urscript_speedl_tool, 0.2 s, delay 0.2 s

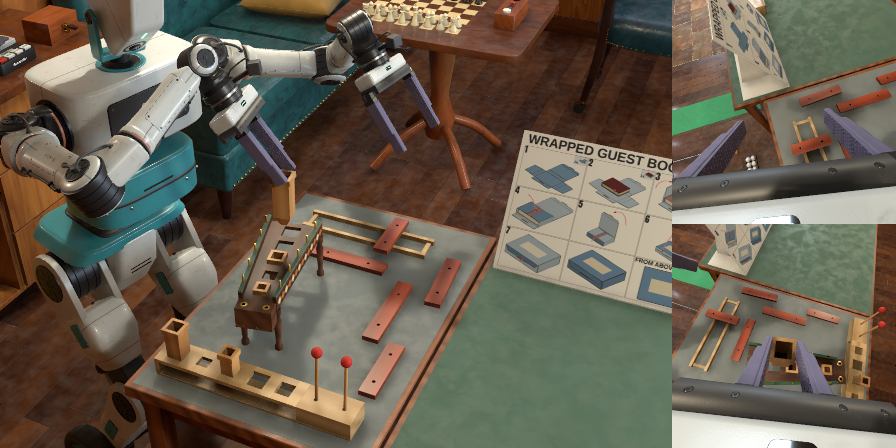R -110 897 1482, 57 80 -16, -27 0 -96, 39. L 161 945 1712, 50 79 -35, -58 0 -82, 128. Base. Camera 1196, -1 57 82, 100 1 0

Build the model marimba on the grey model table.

speedl(in_tool([-0.080, -0.074, 0.090, 0.01, -0.02, -0.07]), a=5) # right
rq_move(194) # right
speedl(in_tool([0.000, 0.000, 0.000, 0.00, 0.00, 0.00]), a=5) # left
rq_move(0) # left
set_base([0.000, 0.000, 0.00])
